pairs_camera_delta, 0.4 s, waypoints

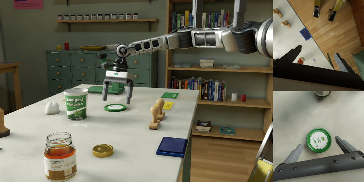R -88 37 1170, -13 99 -2, -86 -10 50, 110. L 177 -152 605, 0 98 21, 49 18 -85, 110. Camera 325, -1 -98 -21

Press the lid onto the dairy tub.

R: position x=-4 y=+23 z=-1 rotation rx=+0.0 ry=+0.0 rz=+0.1 | L: position x=+0 y=+0 z=+0
